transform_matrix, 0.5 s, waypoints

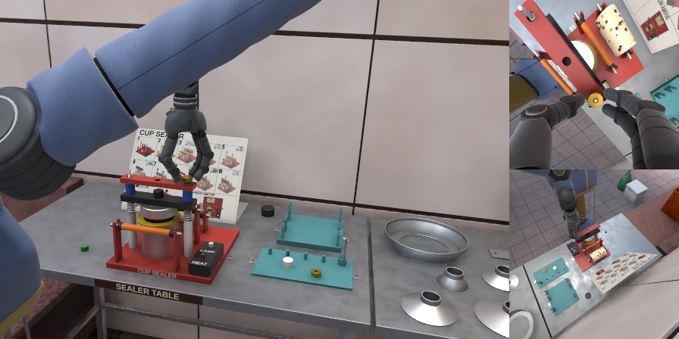R 596 -291 266, 1 0 -100, 76 -65 1, 30, tips 0 -27 177, 15 25 178, -15 25 178. Base. Camera -452 -700 659, 93 20 -32, 22 -97 4
matrix: 0.648 0.762 0.008 0.596 0.762 -0.648 -0.002 -0.291 0.004 0.007 -1.000 0.266; gripper: 0.030; thumb: 0.000 -0.027 0.177; index: 0.015 0.025 0.178; middle: -0.015 0.025 0.178
base: 0.000 0.000 0.000

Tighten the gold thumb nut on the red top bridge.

matrix: 0.650 0.760 0.000 0.598 0.760 -0.650 -0.007 -0.291 -0.005 0.005 -1.000 0.262; gripper: 0.020; thumb: 0.000 -0.021 0.177; index: 0.015 0.020 0.178; middle: -0.015 0.020 0.178
